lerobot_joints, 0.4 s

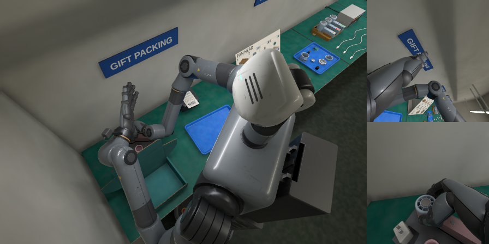R joints 69 31 -122 88 6 -62 -166, 585 -37 858, 45 46 -76, 66 -74 -6, 50, tips 17 12 124, 26 79 125, 6 79 124, -14 43 56. L joints 9 25 -15 137 90 -53 71, 408 -45 1291, -46 -86 23, -84 50 19, 28, tips 58 -103 74, 33 -143 96, 6 -153 101, -22 -144 97. Torso joints 790. Base. Camera 121 270 1838, 21 -45 -87, -89 -45 2
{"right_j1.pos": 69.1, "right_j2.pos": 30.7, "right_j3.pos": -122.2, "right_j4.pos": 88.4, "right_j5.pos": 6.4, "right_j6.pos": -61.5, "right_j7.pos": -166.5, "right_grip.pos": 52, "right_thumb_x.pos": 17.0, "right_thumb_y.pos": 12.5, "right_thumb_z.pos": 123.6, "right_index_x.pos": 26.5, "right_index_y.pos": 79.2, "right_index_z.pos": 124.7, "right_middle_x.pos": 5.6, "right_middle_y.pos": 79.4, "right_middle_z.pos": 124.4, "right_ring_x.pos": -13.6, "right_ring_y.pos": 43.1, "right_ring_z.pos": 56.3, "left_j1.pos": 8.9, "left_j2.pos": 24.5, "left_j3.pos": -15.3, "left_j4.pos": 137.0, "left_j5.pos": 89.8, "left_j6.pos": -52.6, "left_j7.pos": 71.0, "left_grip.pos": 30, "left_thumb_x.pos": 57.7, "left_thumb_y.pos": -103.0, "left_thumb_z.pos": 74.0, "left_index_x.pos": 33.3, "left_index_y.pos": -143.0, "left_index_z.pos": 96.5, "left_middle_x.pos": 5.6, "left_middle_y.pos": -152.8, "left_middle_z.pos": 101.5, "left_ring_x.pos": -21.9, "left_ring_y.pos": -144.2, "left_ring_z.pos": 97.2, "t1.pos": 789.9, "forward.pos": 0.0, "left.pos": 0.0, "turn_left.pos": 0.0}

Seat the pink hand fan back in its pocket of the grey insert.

{"right_j1.pos": 68.6, "right_j2.pos": 29.2, "right_j3.pos": -122.8, "right_j4.pos": 86.7, "right_j5.pos": 6.7, "right_j6.pos": -62.4, "right_j7.pos": -167.1, "right_grip.pos": 37, "right_thumb_x.pos": 20.1, "right_thumb_y.pos": 39.5, "right_thumb_z.pos": 118.5, "right_index_x.pos": 25.6, "right_index_y.pos": 64.9, "right_index_z.pos": 122.7, "right_middle_x.pos": 5.6, "right_middle_y.pos": 66.2, "right_middle_z.pos": 121.2, "right_ring_x.pos": -13.5, "right_ring_y.pos": 43.1, "right_ring_z.pos": 56.2, "left_j1.pos": 8.9, "left_j2.pos": 24.5, "left_j3.pos": -15.2, "left_j4.pos": 137.0, "left_j5.pos": 89.9, "left_j6.pos": -52.6, "left_j7.pos": 70.9, "left_grip.pos": 30, "left_thumb_x.pos": 57.7, "left_thumb_y.pos": -103.0, "left_thumb_z.pos": 74.1, "left_index_x.pos": 33.5, "left_index_y.pos": -143.2, "left_index_z.pos": 96.3, "left_middle_x.pos": 5.6, "left_middle_y.pos": -152.4, "left_middle_z.pos": 101.9, "left_ring_x.pos": -21.8, "left_ring_y.pos": -144.2, "left_ring_z.pos": 97.2, "t1.pos": 789.9, "forward.pos": 0.0, "left.pos": 0.0, "turn_left.pos": 0.0}
